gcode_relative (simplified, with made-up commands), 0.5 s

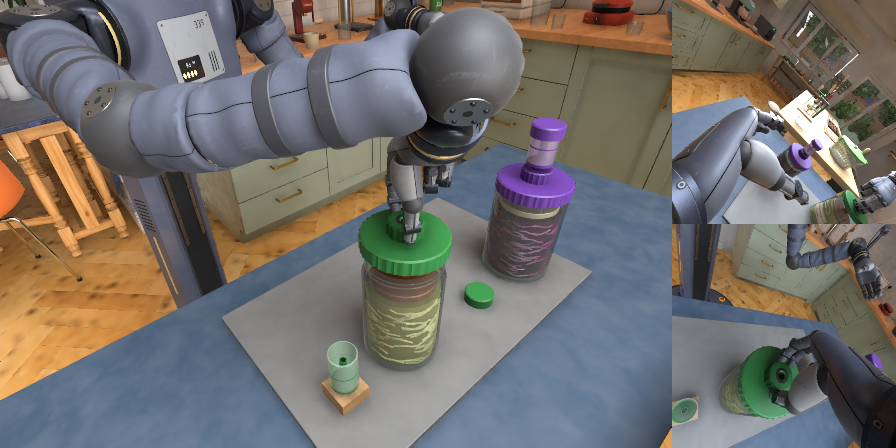R 614 -204 229, 0 0 -100, -49 87 0, 34, tips 15 21 124, 23 71 125, 6 70 125, -10 43 56, -22 42 51. L 544 261 330, 37 -91 -19, -93 -38 2, 96, tips 15 12 123, 21 -106 124, 4 -106 125, -13 -107 122, -28 -104 102. Base. Camera 737 -572 498, -42 70 -58, 88 47 -6

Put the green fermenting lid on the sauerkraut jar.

T1 G91 G1 X1.2 Y-1.5 Z-12.5 A0.0 B0.0 C0.0 S19.3
